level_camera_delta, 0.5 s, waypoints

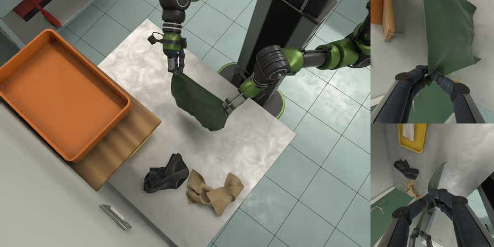R -34 1017 491, 10 91 -40, 29 36 89, 0, tips 0 -6 145, 12 2 146, -12 5 147. L 133 1016 348, -63 64 -44, 51 77 38, 0, tips 0 2 145, 12 -4 146, -12 -3 147. Base. Camera 2141, 0 96 28, 100 0 0

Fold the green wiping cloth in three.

R499499500500500501501t500525485i500480489m500479489 L500501500501499500501t500474484i500520489m500521488 B500500500
